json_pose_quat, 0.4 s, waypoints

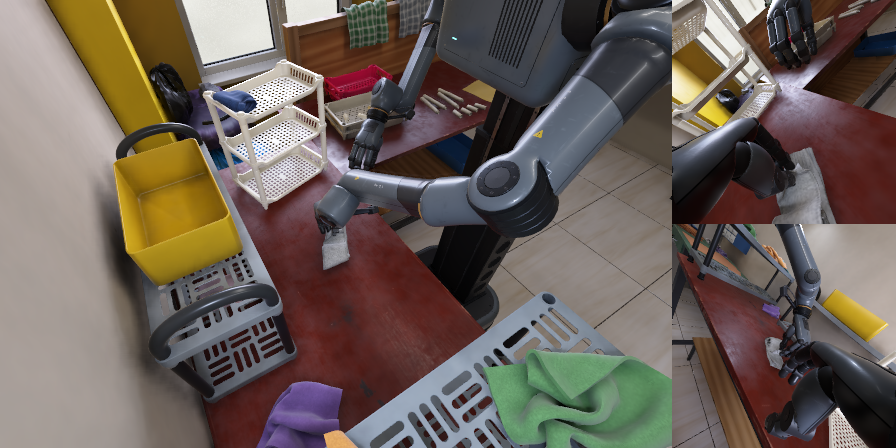R 227 -219 101, 21 14 -97, 80 54 25, 52, tips 17 13 123, 27 81 125, 6 81 124, -16 81 121. L 411 -99 43, -1 -1 -100, 17 98 -1, 0, tips 16 -36 124, 24 -51 125, 6 -50 126, -13 -47 121. Base. Camera 666 444 743, -29 -59 -75, -88 47 -3
{"right": {"position": [0.227, -0.219, 0.101], "rotation": [0.058, 0.467, 0.875, 0.112], "gripper": 0.052, "thumb": [0.017, 0.013, 0.123], "index": [0.027, 0.081, 0.125], "middle": [0.006, 0.081, 0.124], "ring": [-0.016, 0.081, 0.121]}, "left": {"position": [0.411, -0.099, 0.043], "rotation": [0.004, -0.087, -0.996, 0.006], "gripper": 0.000, "thumb": [0.016, -0.036, 0.124], "index": [0.024, -0.051, 0.125], "middle": [0.006, -0.050, 0.126], "ring": [-0.013, -0.047, 0.121]}, "base": [0.000, 0.000, 0.000]}

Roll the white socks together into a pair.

{"right": {"thumb": [0.017, 0.013, 0.124], "index": [0.027, 0.082, 0.124]}, "left": {"position": [0.417, -0.080, 0.079], "rotation": [0.005, -0.057, -0.998, 0.035], "thumb": [0.019, -0.052, 0.119], "index": [0.023, -0.041, 0.121], "middle": [0.006, -0.044, 0.122], "ring": [-0.013, -0.048, 0.121]}}
